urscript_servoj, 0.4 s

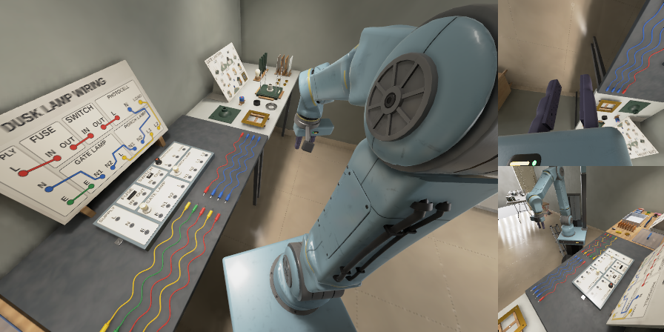R joints 10 -2 -7 122 -18 67 -25, 379 -98 288, 4 -1 -100, 18 98 0, 27. Torso joints 494. Base. Camera 15 165 677, 63 -17 -76, -26 -97 0
servoj([0.1796, -0.0271, -0.1172, 2.1303, -0.3226, 1.1723, -0.4350])
rq_move(159)
set_torso([0.494])
set_base([0.000, 0.000, 0.0000])

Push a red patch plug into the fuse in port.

servoj([0.0516, -0.0238, 0.0347, 2.2972, -0.2853, 0.8978, 0.0600])
set_base([0.000, 0.000, 0.0001])
